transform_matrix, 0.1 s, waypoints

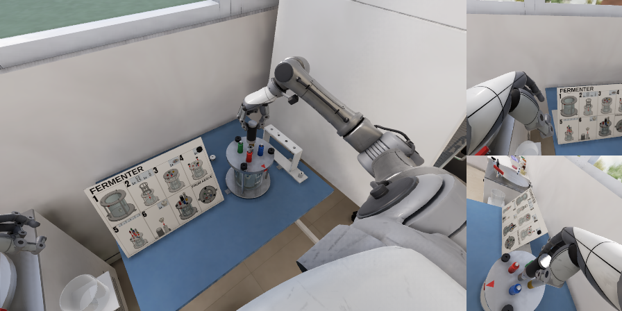R 591 -447 1091, 0 1 -100, 60 80 1, 27, tips 15 30 134, 25 74 135, 6 72 135, -11 46 61. L 538 202 1123, 12 -56 -82, -98 -21 0, 18, tips 16 -27 122, 18 -75 123, 7 -47 80, -11 -43 71. Base. Head -34 48. Camera 121 -46 1617, 55 -37 -75, -56 -83 0
right matrix: -0.797 0.603 0.000 0.591 0.603 0.797 0.011 -0.447 0.007 0.009 -1.000 1.091; gripper: 0.027; thumb: 0.015 0.030 0.134; index: 0.025 0.074 0.135; middle: 0.006 0.072 0.135; ring: -0.011 0.046 0.061
left matrix: 0.167 -0.979 0.119 0.538 -0.806 -0.205 -0.556 0.202 0.568 -0.003 -0.823 1.123; gripper: 0.018; thumb: 0.016 -0.027 0.122; index: 0.018 -0.075 0.123; middle: 0.007 -0.047 0.080; ring: -0.011 -0.043 0.071
base: 0.000 0.000 0.000
head: -0.592 0.838

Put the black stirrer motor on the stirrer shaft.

right matrix: -0.797 0.605 0.002 0.590 0.605 0.797 0.004 -0.447 0.001 0.004 -1.000 1.073; gripper: 0.013; thumb: 0.017 0.068 0.118; index: 0.023 0.053 0.128; middle: 0.006 0.052 0.126; ring: -0.011 0.045 0.061
left matrix: 0.167 -0.979 0.119 0.538 -0.805 -0.205 -0.557 0.202 0.569 -0.003 -0.822 1.123; ring: -0.011 -0.044 0.071
head: -0.591 0.838
